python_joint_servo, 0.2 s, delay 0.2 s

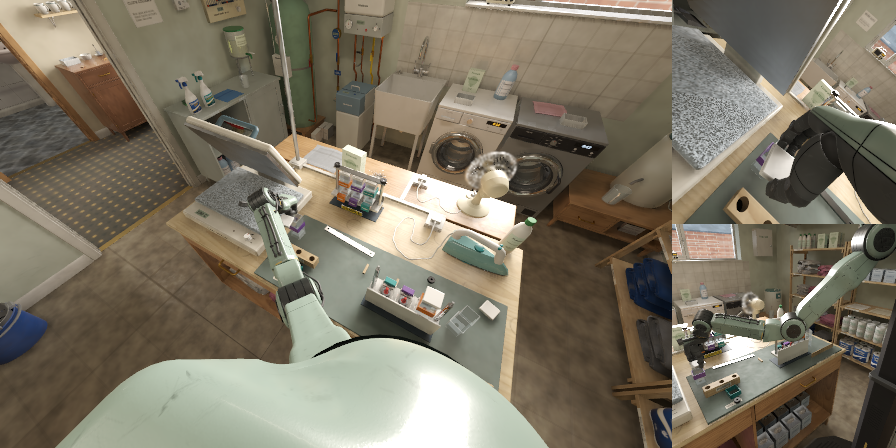R joints -57 36 66 -25 -75 44, 530 562 186, 0 1 -100, 97 23 0, 49, tips 19 18 149, 31 86 150, 9 86 149, -14 51 68. Torso joints 830. Base. Camera 95 40 944, 54 33 -78, 53 -85 0
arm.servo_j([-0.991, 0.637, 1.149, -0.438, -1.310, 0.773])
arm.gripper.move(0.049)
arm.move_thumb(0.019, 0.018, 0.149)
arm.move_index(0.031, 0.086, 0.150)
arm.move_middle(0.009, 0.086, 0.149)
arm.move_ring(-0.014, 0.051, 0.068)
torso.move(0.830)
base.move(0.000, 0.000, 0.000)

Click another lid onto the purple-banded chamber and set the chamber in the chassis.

arm.servo_j([-0.960, 0.805, 0.841, -0.541, -1.276, 1.023])
arm.gripper.move(0.034)
arm.move_thumb(0.024, 0.067, 0.134)
arm.move_index(0.028, 0.060, 0.143)
arm.move_middle(0.007, 0.062, 0.140)
arm.move_ring(-0.014, 0.052, 0.068)
